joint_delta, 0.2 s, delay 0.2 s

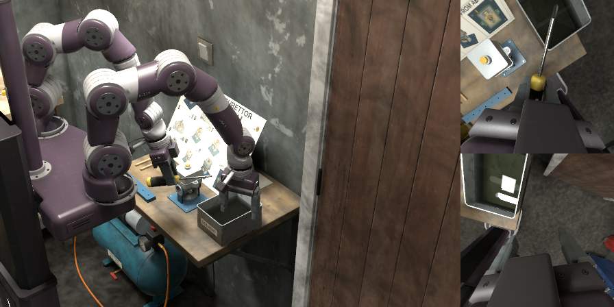R joints 22 5 63 83 0 30 -50, 375 -316 180, 0 0 -100, 48 -88 0, 80. L joints -44 13 48 101 -24 4 23, 325 -62 170, 19 -15 -97, -71 -71 -3, 28. Torso joints 860. Base. Camera -500 -1341 1255, 53 64 -55, 77 -63 0

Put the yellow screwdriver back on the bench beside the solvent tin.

R500501499499501501499500 L450646308526510598180490 B500500500
